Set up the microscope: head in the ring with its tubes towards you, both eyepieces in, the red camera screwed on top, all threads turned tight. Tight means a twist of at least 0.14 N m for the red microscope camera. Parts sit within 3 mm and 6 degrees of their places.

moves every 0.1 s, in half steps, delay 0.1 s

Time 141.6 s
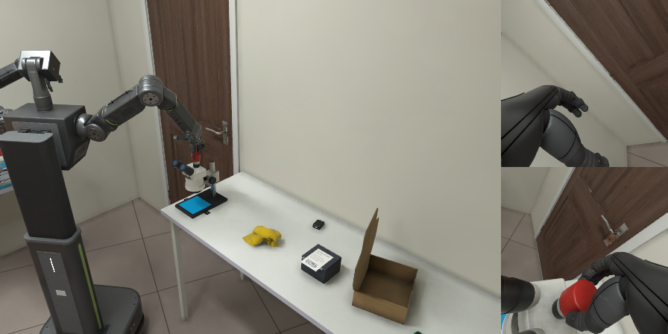C528 R431714688499600500507500600037t512514604i520563605m505564606r491536547l482535542e402615628 L244649764511594532472534410064t512499605i520422605m505422606r492467555l482467549e171646697

Rt500499500i500502500m500502500
R499498498t500498500i500502500m500502500
Rt500494500i500505500m500505500r500499501l500499501
Rt500491500i500510500m500510500r500498503l501498502
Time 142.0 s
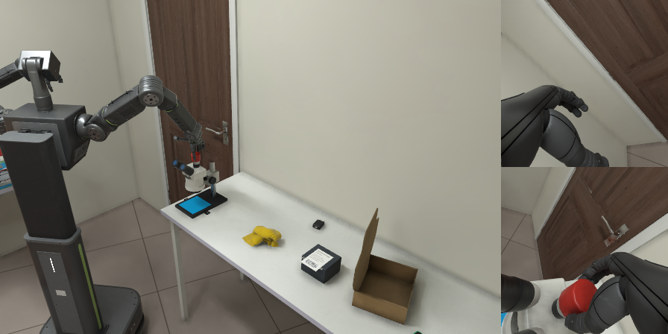C528 R432714688499600501506500600043t512511605i520566605m506567606r491536547l482535542e402615628 L245649764511594532472534410064t512499605i520422605m505422606r492467555l482467549e171646697

Ri500508500m500508500r500499505l500499503
Rt501496500l500499503
Rt501499500r500500502l500499505
R499496498t501498500i500503500m500503500r500500502
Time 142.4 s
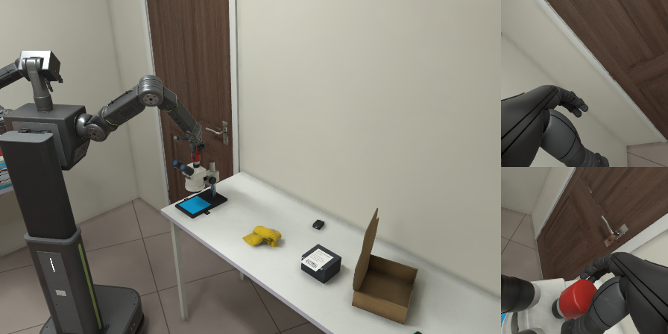C528 R432714688499600501506500600060t512503605i520575605m506575606r491534552l482533546e402615628 L244649764511594532472534410064t512499605i520422605m505422606r492467555l482467549e171646697

R499482498t500492500i500509500m500508500
R499464498t500488499i499510500m500513500r500500502
R493436502502498500500t500490498i499508499r500500502l501500501
R487416509505494505500i500506499
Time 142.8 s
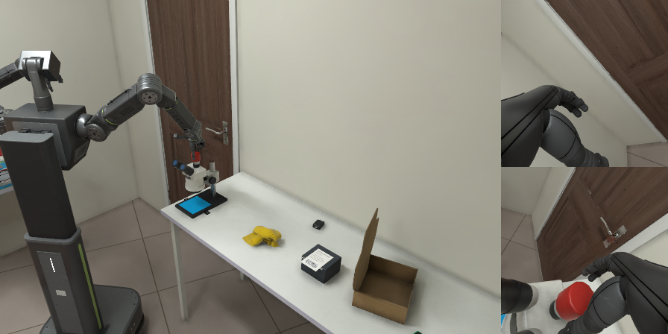C528 R432711688499600501506500600080t513493604i520585605m506586606r492534554l482533549e400613628 L245649764511594532472534410064t512499605i520422605m505422606r492467555l482467549e171646697

R472406524512486511500
R461410532515480516500t500499500
R468408521509482513500
R486408499499490506500e456460496
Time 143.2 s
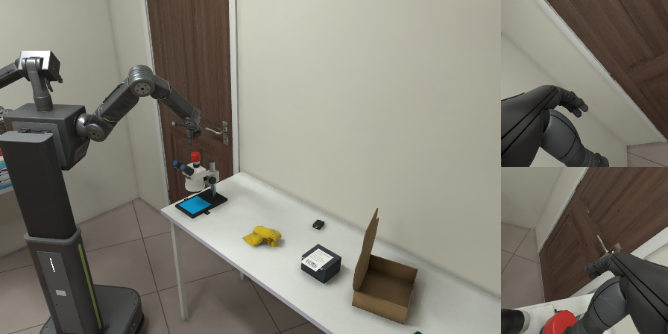C528 R427695693492600506498494600081t513490603i520589604m506589606r492534555l482533550e394605629 L244649764511594532472534410064t512499605i520422605m505422606r492467555l482467549e171646697

R511424480491504496500e457464490
R527448472488514489500e466474488
R531470473491518487500e478486489
R527482480495516488500e487494487
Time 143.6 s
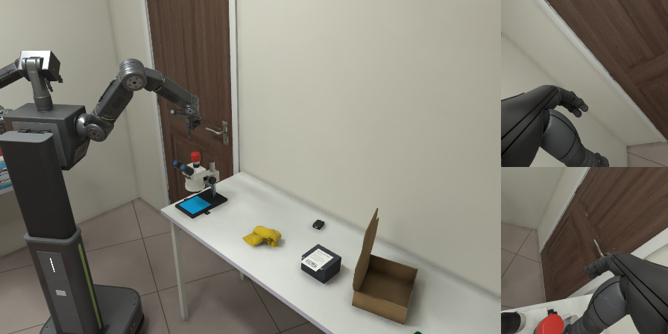C528 R429683690495600502500498600081t513490603i520589604m506589606r492534555l482533550e387599628 L244649764511594532472534410064t512499605i520422605m505422606r492467555l482467549e171646697

Re495500488
R508496494
hold
hold
